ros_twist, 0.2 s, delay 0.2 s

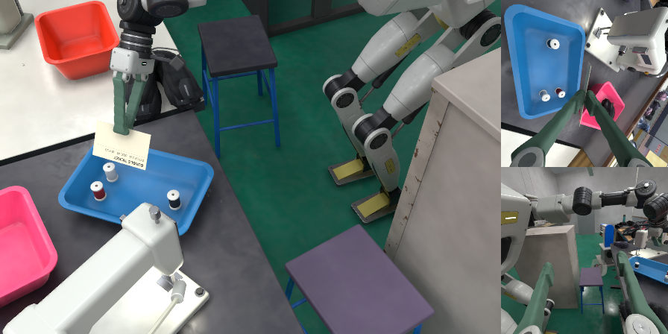R 536 -157 331, -18 98 -7, 98 18 9, 124. L 895 260 225, 42 45 -79, 54 57 62, 0. Camera 932 1087 1023, -23 -60 -77, -92 38 -2

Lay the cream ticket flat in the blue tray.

right_twist: {linear: {x: 0.000, y: -0.005, z: -0.118}, angular: {x: 0.00, y: 0.00, z: 0.00}}
right_gripper: {position: 0.124}
left_twist: {linear: {x: 0.000, y: 0.002, z: -0.114}, angular: {x: 0.00, y: 0.00, z: 0.00}}
left_gripper: {position: 0.000}
